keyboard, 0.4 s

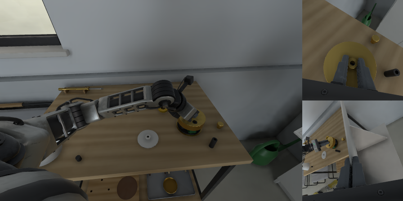R 616 91 58, -41 65 64, 87 49 5, 3. L 164 359 364, 63 70 34, 47 0 -88, 18. Base. Head 31 39. Camera 1242, 0 63 78, 100 0 0

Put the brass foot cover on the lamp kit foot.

R> x3 L> f9 x8
